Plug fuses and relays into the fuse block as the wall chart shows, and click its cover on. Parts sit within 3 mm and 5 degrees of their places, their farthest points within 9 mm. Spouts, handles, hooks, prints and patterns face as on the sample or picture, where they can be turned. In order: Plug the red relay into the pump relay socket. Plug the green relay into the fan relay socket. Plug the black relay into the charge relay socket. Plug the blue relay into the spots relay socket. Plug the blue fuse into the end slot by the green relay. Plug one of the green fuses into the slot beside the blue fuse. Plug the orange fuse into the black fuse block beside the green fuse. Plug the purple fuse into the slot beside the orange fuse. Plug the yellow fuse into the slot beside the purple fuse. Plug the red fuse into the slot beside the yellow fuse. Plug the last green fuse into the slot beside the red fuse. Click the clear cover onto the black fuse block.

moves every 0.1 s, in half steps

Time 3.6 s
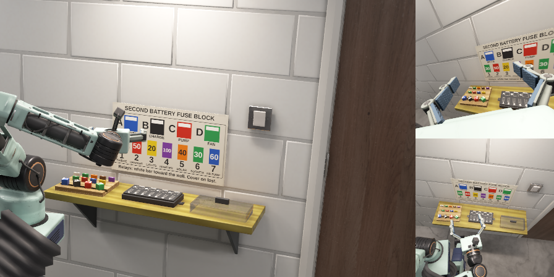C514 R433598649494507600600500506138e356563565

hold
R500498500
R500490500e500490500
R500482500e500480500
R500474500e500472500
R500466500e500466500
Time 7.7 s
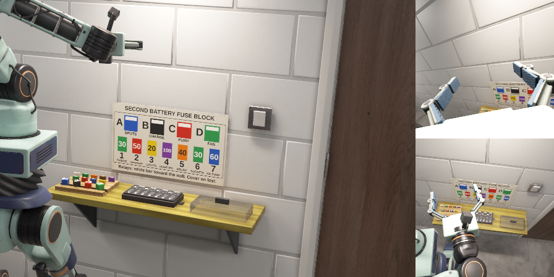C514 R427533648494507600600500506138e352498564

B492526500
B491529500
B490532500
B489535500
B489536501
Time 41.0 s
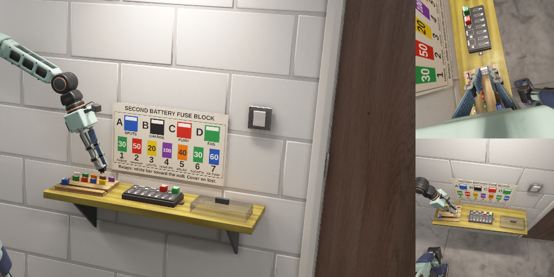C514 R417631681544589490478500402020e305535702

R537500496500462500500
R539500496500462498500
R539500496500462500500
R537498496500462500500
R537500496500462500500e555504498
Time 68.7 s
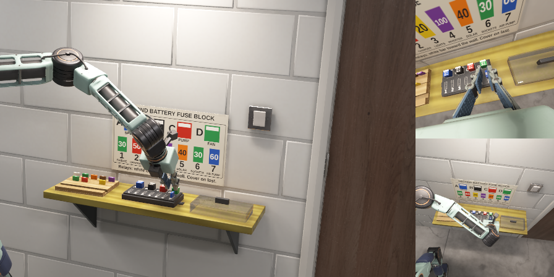C514 R476638659523572566594499467016e394552659

R465476524500518500500
R450492533500528500500
R437498540500534500500
R436500537500534502500
R433500539500536502500e414462573
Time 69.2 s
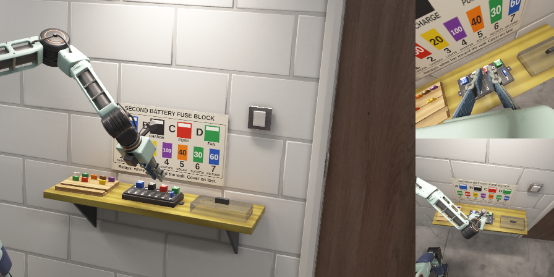C514 R462635667540571558583499444016e378539677

R433502539500536500500
R431502539500536500500
R434500537500536502500
R435500539498536502500
R433502541498536500500
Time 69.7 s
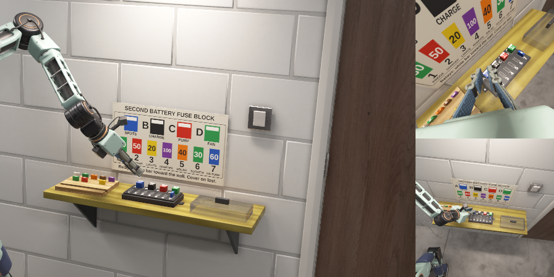C514 R444635678557571541558499419016e351530693

R431500539500536500500
R432500537500536500500
R433500539500536500500
R433502539500538500500
R434502537500538500500
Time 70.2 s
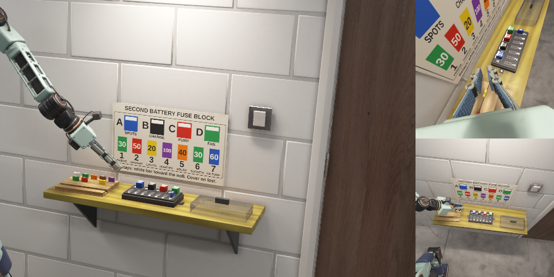C514 R425635689568571519527500404016e319524699

R431500539500536500500
R430500539500536500500
R432502537498536500500
R432502537498538500500
R436504535500536500500
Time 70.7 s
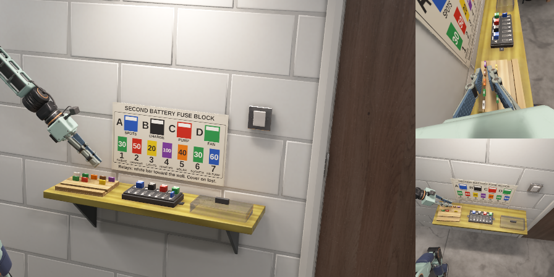C514 R408635698571570497496500400016e293526697

R444512530500530502500
R460522520500522502500
R477532512500512500500
R490534503500504500500
R498520500
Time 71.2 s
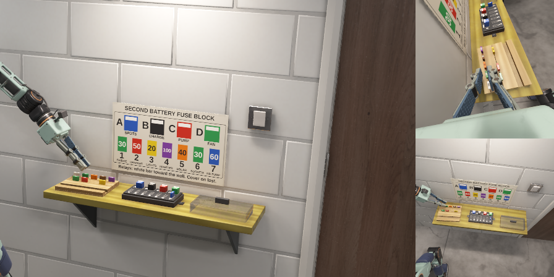C514 R397641705569570482475500403016e286533697

hold
hold
R500500500
R500510500
R500518500
